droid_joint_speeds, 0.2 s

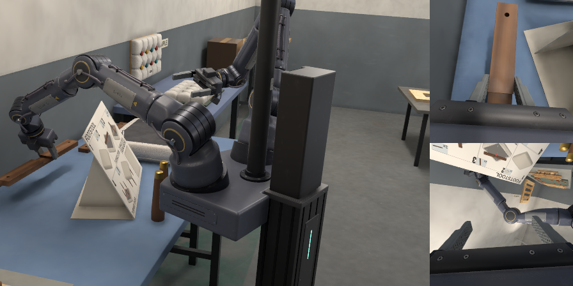R joints 19 16 -11 127 68 81 13, 371 -144 361, 28 96 -7, -92 24 -30, 110. L joints 1 71 -27 48 45 60 80, 691 189 106, 21 -51 -84, -92 -39 1, 43. Torso joints 580. Base. Camera -722 1155 734, 56 -76 -32, -79 -61 6

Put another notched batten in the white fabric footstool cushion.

[0.01, 0.01, 0.00, -0.01, -0.01, 0.01, 0.00, 0.00, -0.01, 0.00, 0.00, 0.00, 0.00, 0.00, 0.01, 0.74, 0.000, 0.002, -0.062, 0.08]
